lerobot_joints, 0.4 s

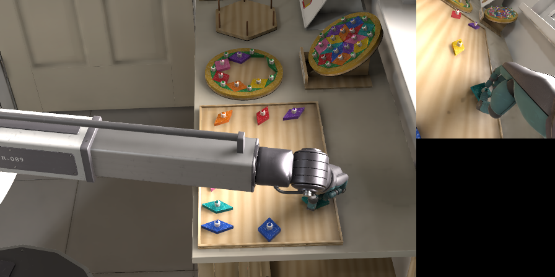R joints -3 89 290 35 -78 -75, 834 158 13, 0 0 -100, 27 96 0, 1, tips 18 33 104, 19 62 104, 7 36 86, -9 32 78, -18 32 70. Torso joints 511. Camera 874 -870 1154, -19 70 -68, 97 22 -4
{"j1.pos": -3.5, "j2.pos": 88.7, "j3.pos": 290.3, "j4.pos": 35.5, "j5.pos": -77.6, "j6.pos": -75.4, "grip.pos": 1, "thumb_x.pos": 17.7, "thumb_y.pos": 33.2, "thumb_z.pos": 104.0, "index_x.pos": 19.0, "index_y.pos": 61.7, "index_z.pos": 104.5, "middle_x.pos": 6.7, "middle_y.pos": 36.2, "middle_z.pos": 86.2, "ring_x.pos": -8.5, "ring_y.pos": 31.7, "ring_z.pos": 78.5, "little_x.pos": -17.9, "little_y.pos": 32.0, "little_z.pos": 70.1, "t1.pos": 511.4}

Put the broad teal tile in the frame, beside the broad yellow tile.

{"j1.pos": -3.5, "j2.pos": 88.6, "j3.pos": 290.0, "j4.pos": 35.5, "j5.pos": -77.4, "j6.pos": -75.4, "grip.pos": 0, "thumb_x.pos": 17.6, "thumb_y.pos": 35.1, "thumb_z.pos": 103.2, "index_x.pos": 19.1, "index_y.pos": 56.1, "index_z.pos": 103.3, "middle_x.pos": 6.7, "middle_y.pos": 34.2, "middle_z.pos": 82.2, "ring_x.pos": -8.5, "ring_y.pos": 30.7, "ring_z.pos": 74.5, "little_x.pos": -17.0, "little_y.pos": 31.5, "little_z.pos": 66.5, "t1.pos": 511.4}
